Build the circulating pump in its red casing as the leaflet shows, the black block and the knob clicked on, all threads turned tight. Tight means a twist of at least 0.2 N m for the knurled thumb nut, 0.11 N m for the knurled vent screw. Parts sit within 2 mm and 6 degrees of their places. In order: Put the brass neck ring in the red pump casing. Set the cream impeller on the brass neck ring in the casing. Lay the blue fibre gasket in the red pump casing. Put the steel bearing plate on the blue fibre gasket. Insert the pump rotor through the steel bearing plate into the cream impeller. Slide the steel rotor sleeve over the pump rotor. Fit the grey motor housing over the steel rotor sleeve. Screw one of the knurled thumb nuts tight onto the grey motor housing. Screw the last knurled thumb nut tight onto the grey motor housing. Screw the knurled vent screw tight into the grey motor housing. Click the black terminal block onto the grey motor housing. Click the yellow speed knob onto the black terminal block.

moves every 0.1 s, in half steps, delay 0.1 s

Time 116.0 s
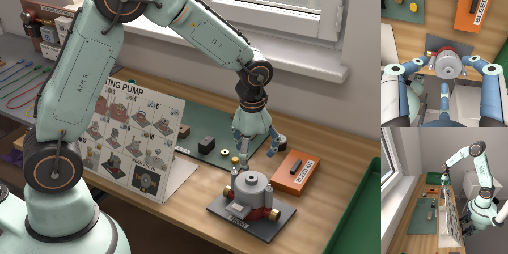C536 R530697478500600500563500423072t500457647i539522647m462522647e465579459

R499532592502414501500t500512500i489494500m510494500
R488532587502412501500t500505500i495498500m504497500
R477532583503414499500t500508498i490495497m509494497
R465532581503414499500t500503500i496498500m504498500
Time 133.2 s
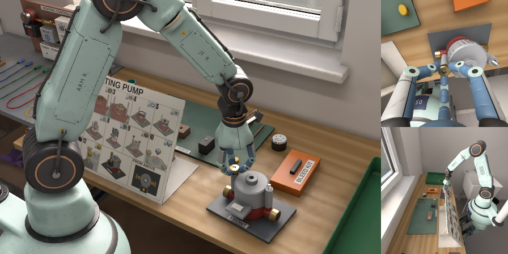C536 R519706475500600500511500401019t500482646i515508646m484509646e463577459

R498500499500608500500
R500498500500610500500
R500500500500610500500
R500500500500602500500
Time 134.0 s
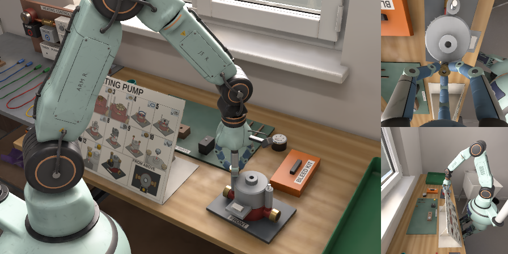C536 R518706475500600500411500454019t500482646i515509646m484509647e463577458

hold
R500500500500496500500t500511495i487494493m513491493
R500500500500492500500t500504499i495498498m505497498
R500498500500480500500t500499500i501500500m499501500
R500498500500464500500t500497500i503501500m498502500
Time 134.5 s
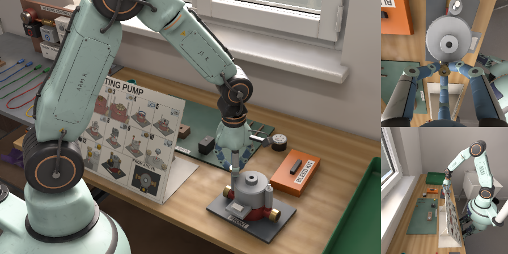C536 R519706475500600500414500450021t500482647i515509646m483509647e463577458

R500500500500434500500t500495500i504502500m496502500
R500500500500408500500t500494500i505502500m496503500
R500500500500396500500t500496500i504502500
R500500500500394500500t500499500m499501500
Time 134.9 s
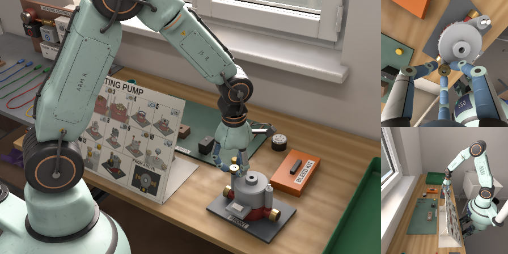C536 R519706475500600500454500411031t500476647i520511647m479511647e463577458

R500500500500394500500
R500500500500394500500
R498500499500394500500
R498500499500396500500
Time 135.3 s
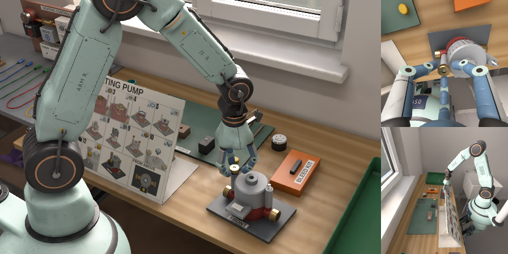C536 R519706475500600500532500405033t500476647i521512647m478512647e463577459

R500500500500394500500
R502500501500392500500
R500500500500392500500
R500500500500392500500
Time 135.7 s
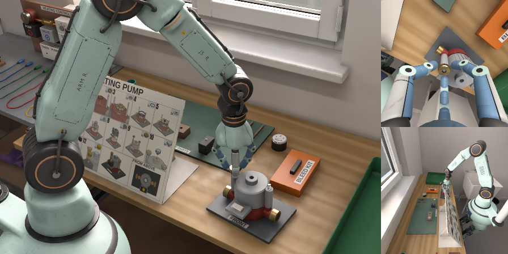C536 R519706475500600500590500457033t500476647i521512647m478512647e463577459

R500500500500392500500
R500500500500394500500
R500500500500394500500
R500500500500394500500
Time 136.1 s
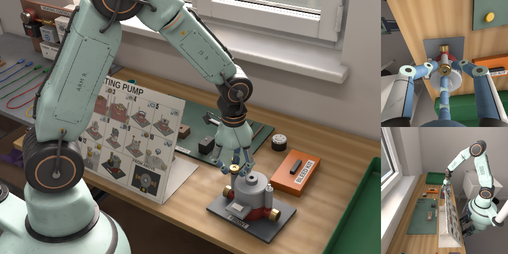C536 R518706475500600500593500537033t500476647i521512647m478512647e462577459

R500500500500394500500
R500500500500392500500
R500500500500392500500
R500500500500392500500
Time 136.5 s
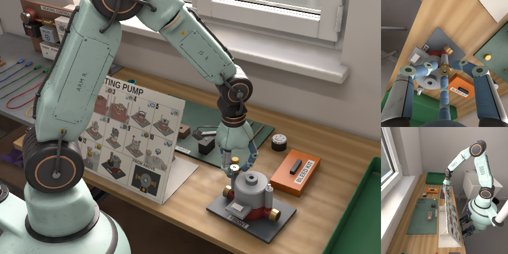C536 R518706475500600500538500593033t500476647i521512647m478512647e462577458

R500500500500394500500
R500500500500396500500
R500500500500394500500
R500500500500392500500
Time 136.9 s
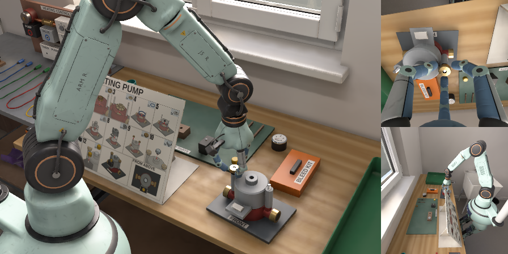C536 R518706475500600500459500591033t500476647i521512647m478512647e463577458

R500500500500394500500
R500500500501394498500
R500500500501392498500
R500500500500400500500
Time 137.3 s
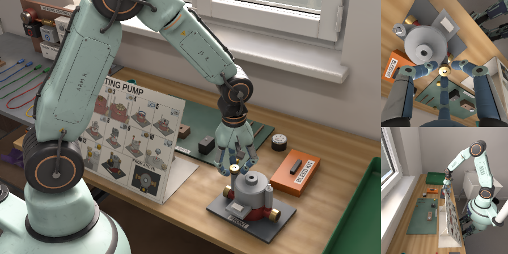C536 R518706475500600500405500532033t500476647i521512647m478512647e463577458

R500500500500440500500
R500500500500480500500
R500500500500496500500
hold
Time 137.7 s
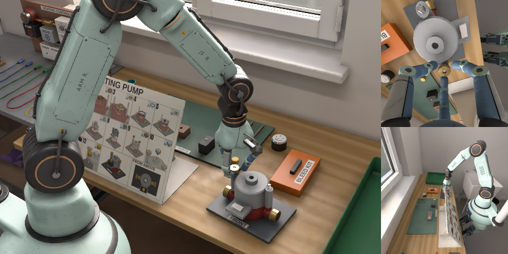C536 R518706475500600500400500496033t500476647i521512647m478512647e463577458

Rt500506500i496498500m506497500
R499500502500502500500
R499500502500504500500t500506500i496498500
R500500500500506500500t500506500i496497500m506497499
R500500500500508500500t500500499i496497500m502499499
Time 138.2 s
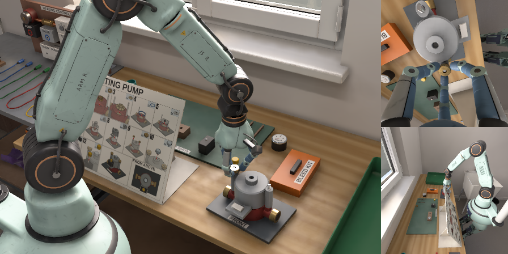C536 R518706475500600500400500496025t500480647i519511647m483510647e463577459

R500500500500510500500t500502499i499499500m503498499
R500502500500520500500t500508496i492496496m509494495
R500502500500554500500t500513495i487494493m514491493
R500500500500590500500i487494493m514491493
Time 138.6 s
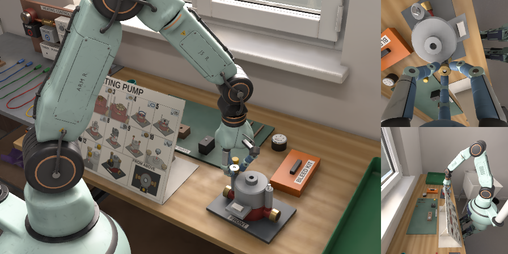C536 R518706475500600500400500507022t500482647i517509647m484510647e463577459

R500500500500604500500t500512495i487494493m514491492
R500500500500610500500t500513494i485493492m515490491
R500500500500610500500t500514493i483492491m517488490
R499500502499606502500t500515492i482491490m517488489
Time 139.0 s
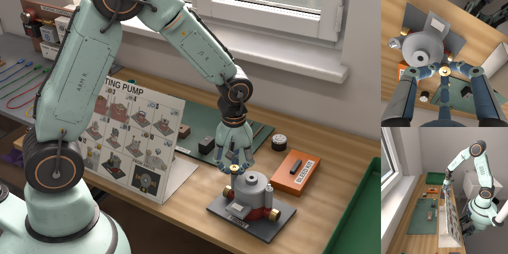C536 R519706475500600500431500573020t500483647i517509646m485509647e463577459

R499500502499608502500t500515493
R499500502500608500500
R499498502500608500500
R499498502500608500500
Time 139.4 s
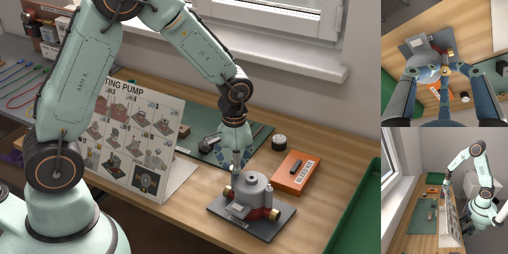C536 R519706475500600500506500600019t500483647i516509646m485509646e463577459

R499500502500610500500
R499500502500610500500
R499500502502608501500
R499500502502610501500
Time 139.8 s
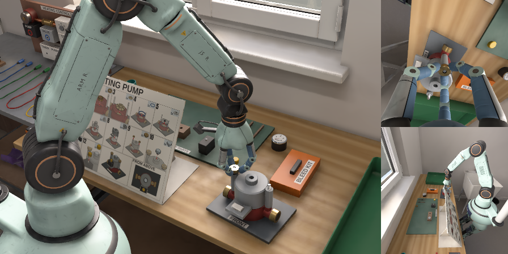C536 R518706475500600499577500564019t500483647i516509646m485509646e463577459

R500498500500608500500
R501500503500608500500
R501500503500610500500
R502498501500606500500
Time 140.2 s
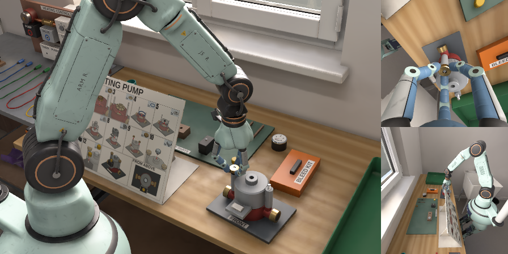C536 R518706475500600500599500486019t500483647i516509646m484509647e463577459

R502500501500608500500
R500500500501608498500
R500498500501610498500
R502500501500606500500
